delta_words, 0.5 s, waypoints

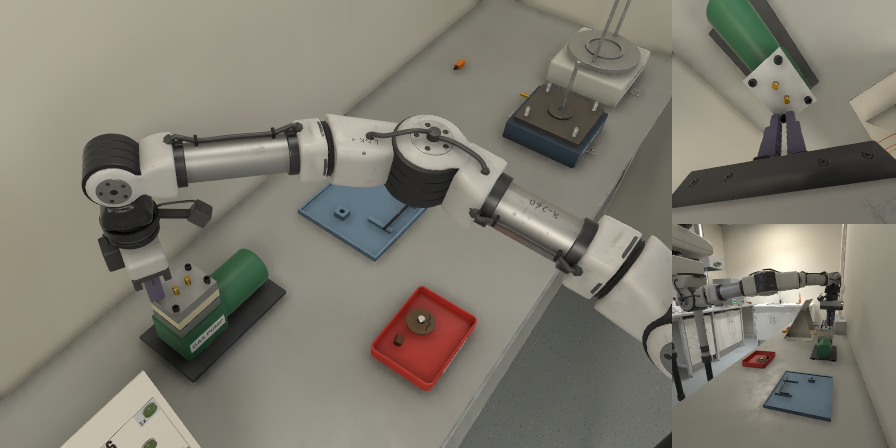R -235 719 509, 1 100 -1, 45 -1 -89, 8. Base. Camera 866, 2 75 66, 100 -3 0

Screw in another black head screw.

R right 0 ccw 13 open 15
